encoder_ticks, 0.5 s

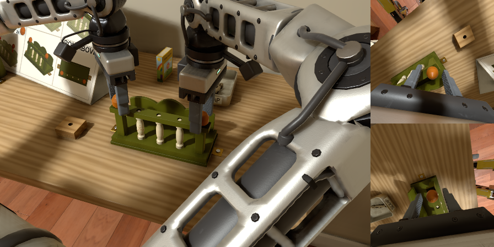R joints 131 26 -119 91 -54 83 138, 449 -120 108, 0 0 -100, -100 -9 0, 51. L joints 105 22 -82 94 -74 103 -140, 415 51 107, 0 0 -100, 57 82 0, 51. Torso joints 235. Base. Camera 24 -313 471, 68 37 -63, 49 -87 2
3539,2349,692,3087,1433,2991,3616,51,3247,2300,1120,3117,1201,3217,457,51,235,0,0,2048

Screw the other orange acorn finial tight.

3564,2355,710,3064,1452,3027,3593,80,3312,2300,1096,3093,1255,3215,445,80,235,0,0,2048
